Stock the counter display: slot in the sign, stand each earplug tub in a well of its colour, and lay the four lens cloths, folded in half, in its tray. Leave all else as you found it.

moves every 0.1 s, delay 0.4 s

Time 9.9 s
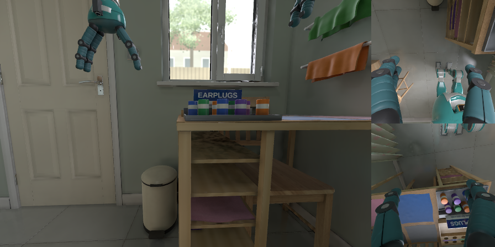C507 R570458310500600499400500504126t500425646i512574647m488574647e620434269 L449470337500600501600501497126t500575645i512426647m488426647e393433291 E502506

hold
E490505
E464517
E431532
E403545
E390551
E397548
E423536
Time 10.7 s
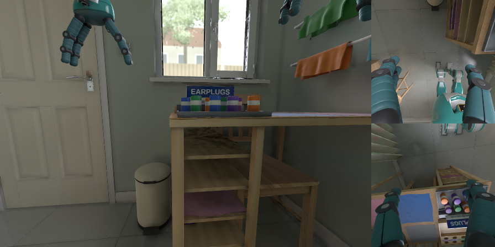C508 R566457313500600499400500499126t500425646i512574647m488574647e618433274 L444469334499600501600501501126t500575645i512426647m488426647e390433285 E499507

hold
hold
hold
hold
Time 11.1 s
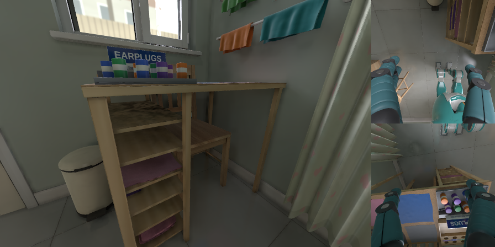C518 R521447333500600499410500457126t500425646i512574647m488574647e585423319 L402459300499600500590501544126t500575645i512426647m488426647e374423233 E472520

hold
hold
hold
R500499500 L500499500
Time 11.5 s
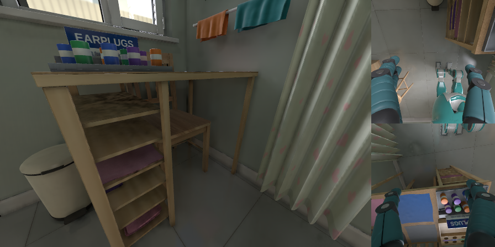C523 R509449338500600499417500445126t500425646i512574647m488574647e574425333 L395461289499600500583501556126t500575645i512426647m488426647e376425219 E466523

R500496500e500497500 L500495500e499501502
R500491499e500492499 L500490499e498500503
R500487499e501487498 L500487499e498496502
R501483499e501482497 L500483500e499491502
R500479500e500480497 L500479500e501487503
R500475500e498479498 L501476500500500501500e501486504
R500475500e499479498 L500475500e502485503
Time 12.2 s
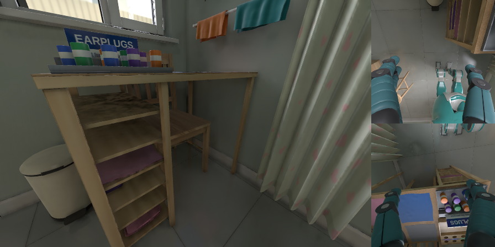C523 R509449338500600499417500444126t500425646i512574647m488574647e573424333 L395460288499600500583501556126t500575645i512426647m488426647e376425219 E466523

R500477500501500500500e500478497 L500477500e502483502
R500478500e500478497 L500478500e502483501
R500479500e500479497 L500478500e502483501
R500480500e500481498 L500480500e502483500
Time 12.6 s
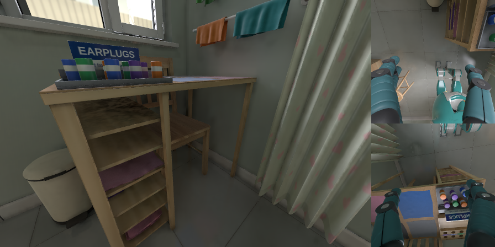C523 R510451338500600499417500444126t500425646i512574647m488574647e574429332 L396463287499600500583501556126t500575645i512426647m488426647e378433219 E466523

R500480500e500480498 L500480500e502483500
R500479500e500479497 L500479500501500500500e502482500
R500479500e500480497 L500479500e502483500
R500480499e500481498 L500480500e502483501
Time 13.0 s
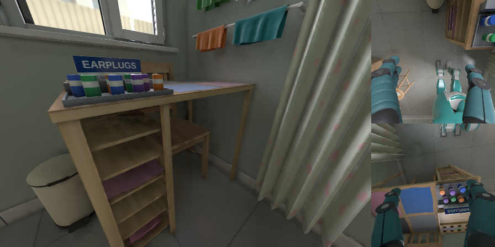C523 R508446337500600500417500444126t500425646i512574647m488574647e572423330 L395457286499600501583501556126t500575645i512426647m488426647e377430220 E466523

R500479499e501480498 L500479500e503481500
R500478500500500501500e501479497 L500478500e503479500
R500479500e501480498 L500479500e503480500
R500477500e500478497 L500477500e504479499
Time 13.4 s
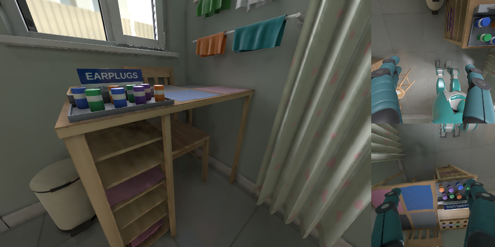C523 R511444334500600500417500444126t500425646i512574647m488574647e575421326 L397455283499600501583500556126t500575645i512426647m488426647e381430217 E466523

R500478499e500478496 L500477499e504478498
R501481499e501480497 L501480499500500501500e504480498
R501480500501500500500e501479497 L501480500e504480498
R500476500e501476495 L500477500501500500500e506476497
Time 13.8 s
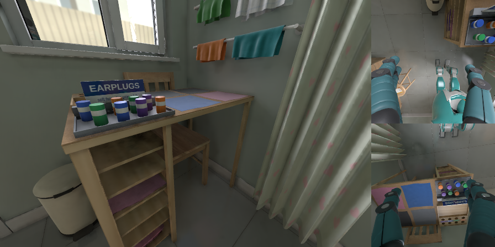C523 R511447333499600500418500443126t500425646i512574647m488574647e575425325 L398458282499600501582500558126t500575645i512426647m488426647e383433215 E466523

R500479499e501477494 L500479499501500500500e506477496
R500482499e501479494 L500482499e506480497
R500483500e501480494 L500483500e507481498
R500483500e501480494 L500482500e508480498
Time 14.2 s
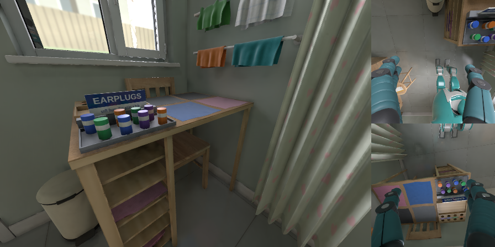C523 R513444336499600501418500443126t500425646i512574647m488574647e577422327 L400456285498600501582501557126t500575645i512426647m488426647e386431218 E466523

R500482500e501478492 L500482500e510479497
R499485501e501478490 L499485501e512479497
R499491501499500500500e500482491 L499492501499500500500e513483498
R498497502499500499500e498491495 L499498502499500499500e509492500
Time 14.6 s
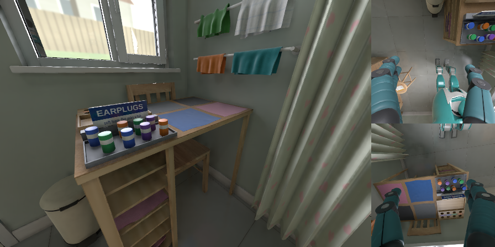C522 R513448332499600501417500444126t500425646i512574647m488574647e577425319 L399459281498600502583500556126t500575645i512426647m488426647e388434213 E466523

R498502503499500499500e496500500 L498503503499500499500
R498504503 L498505502
hold
hold
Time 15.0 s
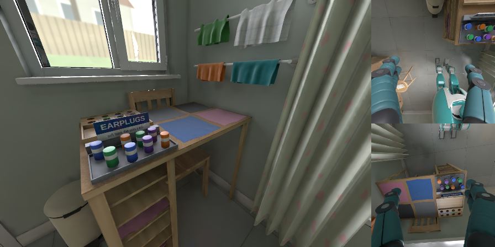C523 R511452334499600501418500443126t500425646i512574647m488574647e576427318 L398464283498600502582500557126t500575645i512426647m488426647e393436214 E466523

hold
R501498499
E507488
E523463
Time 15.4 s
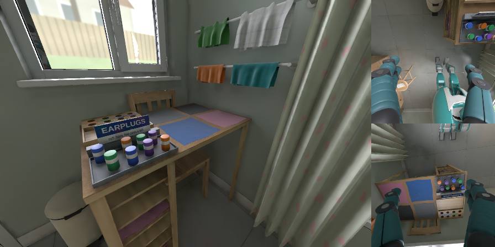C523 R510458331501600499418500443126t500425646i512574647m488574647e575432314 L398470280500600500582500557126t500575645i512426647m488426647e394441210 E466523

E541435
E551419
E547425
E531450
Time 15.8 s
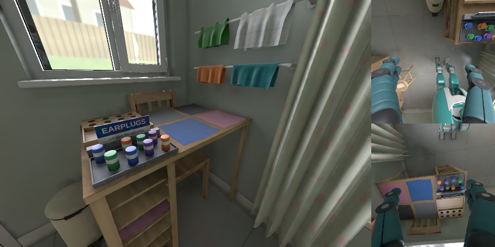C523 R511458331500600500418500443126t500425646i512574647m488574647e575432314 L398470280499600500582500557126t500575645i512426647m488426647e394441210 E466523

hold
hold
hold
hold
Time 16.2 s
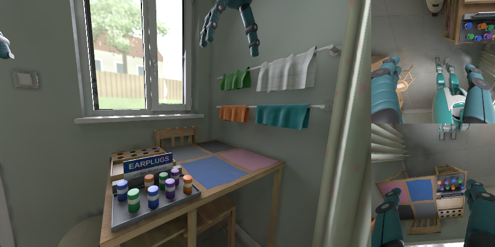C507 R530463327500600500409500459126t500425646i512574647m488574647e590437300 L410475297499600500591500542126t500575645i512426647m488426647e394446229 E477505

hold
hold
E500502
E500519
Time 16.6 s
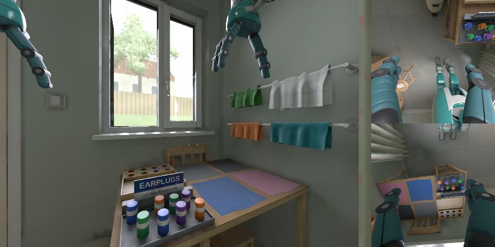C499 R540468328500600500406500465126t500425646i512574647m488574647e598442296 L418480306499600500594500535126t500575645i512426647m488426647e397451239 E480500

E500547
E500575
E500589
E500580
E500553
hold
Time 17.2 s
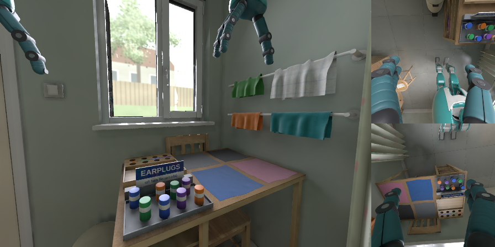C505 R539462326500600500406500465126t500425646i512574647m488574647e597436294 L417474304499600501594500535126t500575645i512426647m488426647e396445237 E480507

hold
hold
hold
hold
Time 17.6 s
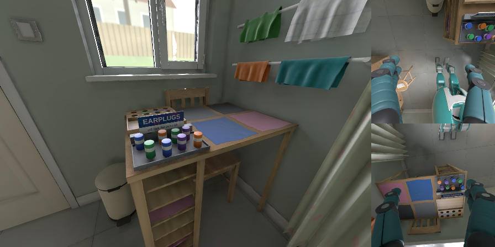C523 R538455328500600500406500466126t500425646i512574647m488574647e596429296 L416467306499600501594500535126t500575645i512426647m488426647e395438240 E480525

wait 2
B500501498
B501503495
B502506492
B502509489
B502511486
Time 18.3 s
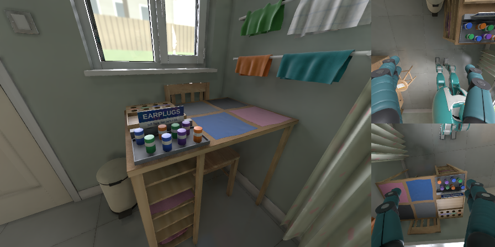C525 R538455328500600500406500466126t500425646i512574647m488574647e596429296 L416466307499600501594500535126t500575645i512426647m488426647e395438240 E480526

B503513483
B504515480
B505517477
B505519474
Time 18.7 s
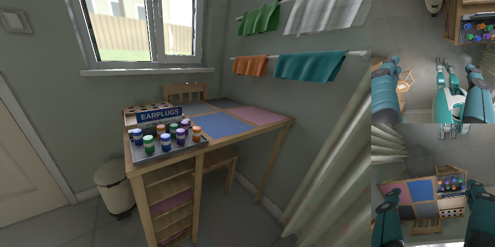C525 R535454326500600500406500467126t500425646i512574647m488574647e593427294 L413465306499600501594500534126t500575645i512426647m488426647e391436239 E480526

B505521471
B506523468
B507525466
B508527463
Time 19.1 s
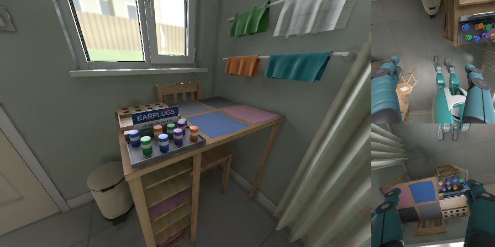C526 R540453322500600500406500466126t500425646i512574647m488574647e598427290 L418465301499600501594500534126t500575645i512426647m488426647e396436235 E480526

B508529461
B508530459
B508531457
B509533455
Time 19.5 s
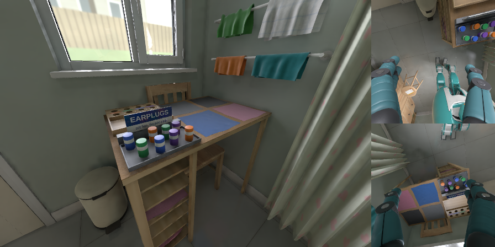C526 R536455326500600500405500467126t500425646i512574647m488574647e594429294 L414466306499600501594500533126t500575645i512426647m488426647e392438239 E480526

B510535453
B510535452
B510536451
B510537450
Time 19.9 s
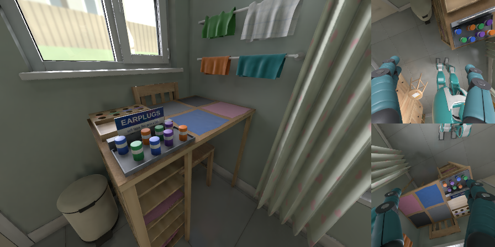C526 R534457327500600500406500467126t500425646i512574647m488574647e592432296 L412469307499600501594500534126t500575645i512426647m488426647e391441239 E480526

B511538448
B511538447
B511539447
B511539447
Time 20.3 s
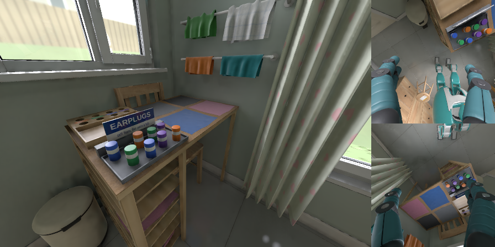C526 R538456325500600500406500467126t500425646i512574647m488574647e596430294 L416468305499600500594500534126t500575645i512426647m488426647e395439237 E480526

B512539447
B512539447
B511539447
B511538447
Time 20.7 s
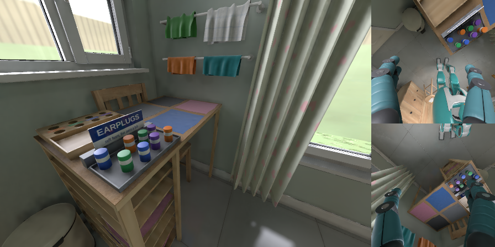C526 R534452325500600500406500467126t500425646i512574647m488574647e592426292 L412464305499600500594500533126t500575645i512426647m488426647e390435239 E480526

B511538448
B511538449
B510537450
B510535451
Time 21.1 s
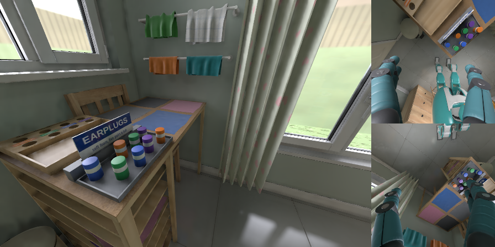C526 R540454325500600500406500467126t500425646i512574647m488574647e598428294 L418465305499600500594500533126t500575645i512426647m488426647e397437237 E480526

B510534452
B509534454
B509533455
B509531457
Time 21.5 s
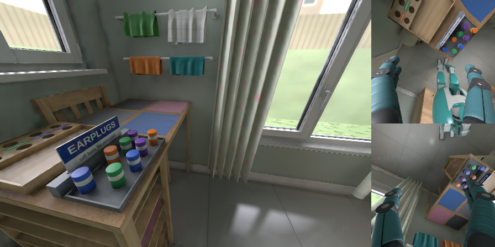C526 R536455323500600500406500467126t500425646i512574647m488574647e594429291 L414466303499600500594500533126t500575645i512426647m488426647e393438235 E480526

B508530459
B507528462
B507526464
B507525466
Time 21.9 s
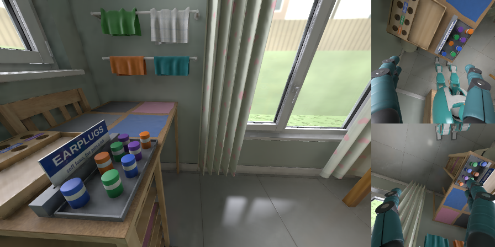C526 R538457324500600500405500468126t500425646i512574647m488574647e596431293 L416469306499600501595500533126t500575645i512426647m488426647e394440238 E480526

B506523469
B505521472
B505519475
B505516478
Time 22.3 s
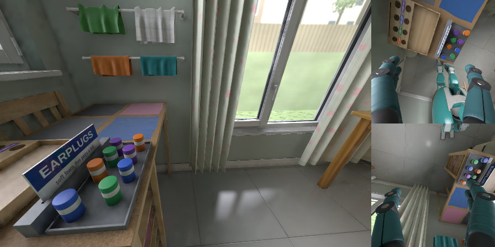C525 R534452325500600500406500467126t500425646i512574647m488574647e591426293 L411463305499600501594500533126t500575645i512426647m488426647e390435238 E480526

B504514480
B503512483
B502510487
B502508490
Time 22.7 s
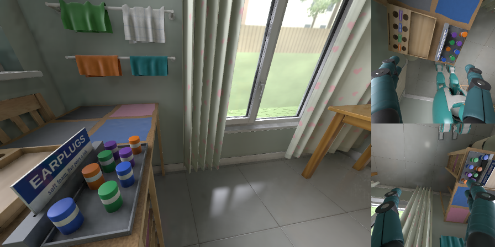C526 R536455326500600500406500466126t500425646i512574647m488574647e594429293 L414467304499600501594500534126t500575645i512426647m488426647e392438238 E480526

B501505493
B500503496
hold
B500501499
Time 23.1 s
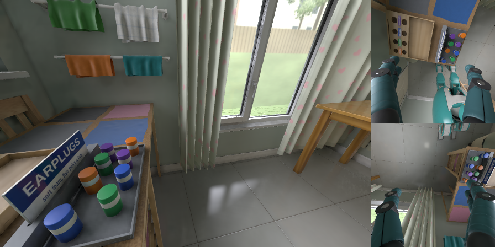C526 R534455326500600500406500466126t500425646i512574647m488574647e592429293 L412467304499600500594500535126t500575645i512426647m488426647e391438238 E480526

B501501498
B501502496
B501504495
B501505494
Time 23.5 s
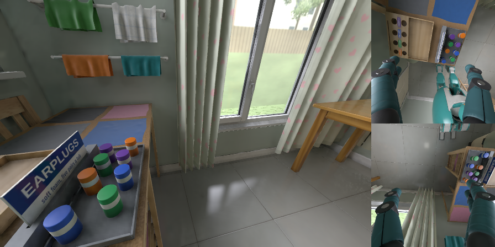C526 R534455326500600500406500466126t500425646i512574647m488574647e592429293 L412467304499600501594500535126t500575645i512426647m488426647e391438238 E480526

B501505493
B501506492
B502507492
B502507491
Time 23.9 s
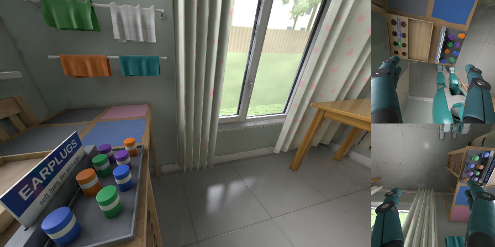C526 R534455326500600500406500466126t500425646i512574647m488574647e592429293 L412467304499600501594500535126t500575645i512426647m488426647e390438237 E480526

B502508489
B502508488
B502509488
B502509488
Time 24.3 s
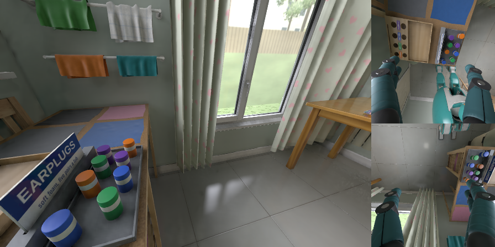C526 R535456325500600500406500465126t500425646i512574647m488574647e594430293 L413467302499600501593500535126t500575645i512426647m488426647e393439235 E480526

B503510487
B503510486
B502510486
B502510486
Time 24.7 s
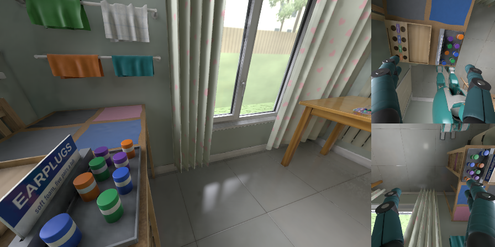C526 R535456325500600500406500465126t500425646i512574647m488574647e594430293 L413467303499600501594500535126t500575645i512426647m488426647e393439235 E480526

B503510486
B503510486
B502510487
B502510487
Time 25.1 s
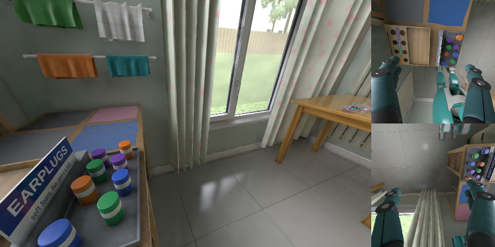C526 R535455330500600500406500466126t500425646i512574647m488574647e593429298 L413467309499600500594500534126t500575645i512426647m488426647e392438242 E480526

B503510487
B503509487
B502509488
B502509489
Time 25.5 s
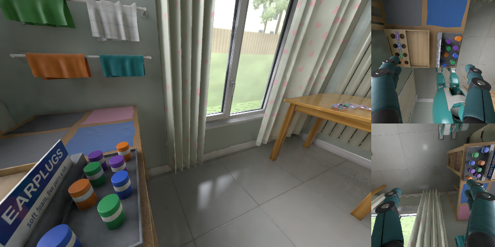C526 R538458325500600500406500466126t500425646i512574647m488574647e596432292 L416470304499600500594500534126t500575645i512426647m488426647e395441237 E480526

B502508489
B502507490
B501506491
B501506492
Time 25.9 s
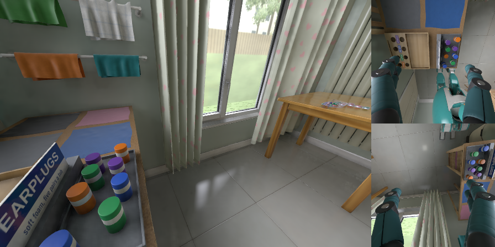C526 R537458327500600500406500467126t500425646i512574647m488574647e595432294 L414470307499600500594500534126t500575645i512426647m488426647e393441240 E480526

B501505493
B501504495
B501503496
B501503497
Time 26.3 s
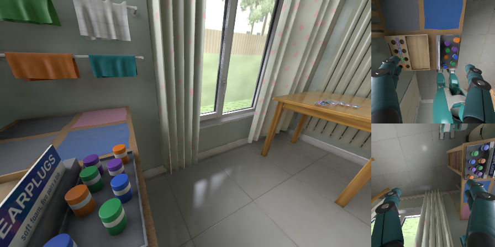C526 R540456324500600500406500466126t500425646i512574647m488574647e598430291 L418467303499600501594500534126t500575645i512426647m488426647e397439236 E480526

B500502498
hold
hold
hold
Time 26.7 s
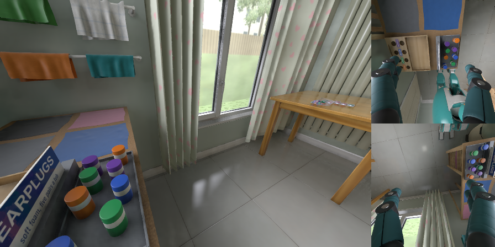C526 R540456324500600500406500466126t500425646i512574647m488574647e598430291 L418467303499600501594500534126t500575645i512426647m488426647e397439237 E480526

hold
hold
hold
hold
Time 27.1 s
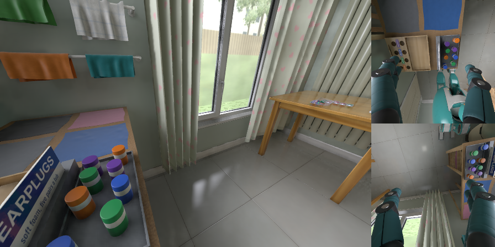C526 R535457323500600500406500466126t500425646i512574647m488574647e593431291 L413468302499600501594500535126t500575645i512426647m488426647e392440235 E480526

hold
hold
hold
hold
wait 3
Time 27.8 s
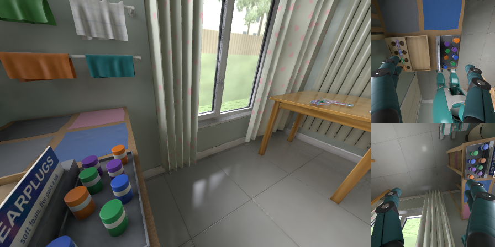C526 R535457323500600500406500466126t500425646i512574647m488574647e593431291 L413469302499600501594500535126t500575645i512426647m488426647e391440235 E480526

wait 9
E512501
E536503
E569506
E600508
E625511
E640512
E643512
E634512
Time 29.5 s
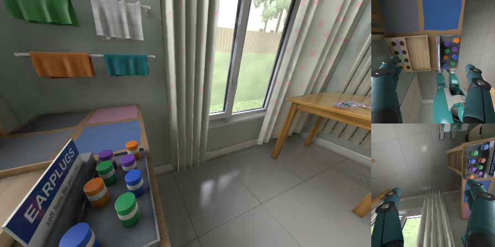C526 R550455320500600500403500474126t500425646i512574647m488574647e605429283 L427467310499600501596500526126t500575645i512426647m488426647e400438245 E487526

E614510
E584507
E548504
hold
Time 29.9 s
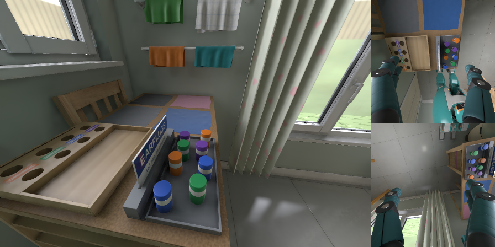C529 R588457287500600500404500527126t500425646i512574647m488574647e616431227 L477469341500600501596500473126t500575645i512426647m488426647e421440299 E516529

hold
hold
hold
hold
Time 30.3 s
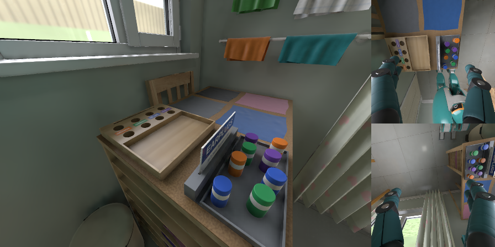C531 R606453240500600500427500568126t500425646i512574647m488574647e604427174 L531465339500600501574500433126t500575645i512426647m488426647e462436328 E544531

hold
L499505497t500495500i500505500m500505500
L498511494500499500500t500488500i500512500m500512500e493500502
L497517491t500488500i500512500m500512500e489499502
L496521489500498500500t500490500i500511500m500511500e487497502
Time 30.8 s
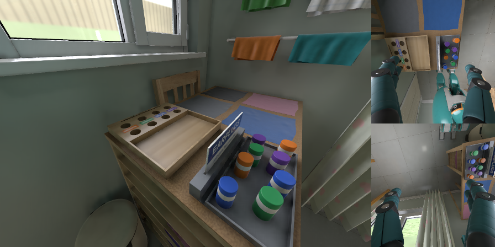C531 R606453236500600500430500571126t500425646i512574647m488574647e601427170 L536465338500600501571500429126t500575645i512426647m488426647e466436329 E546531

L495526486499498500500t500493500i500511500m500511500e486500503
L494529485499498500500t500495500i500511500m500511500e488506505
L494529484500498500500t500495500i500511500m500511500
L494530484500498500500t500494500i500511500m500511500
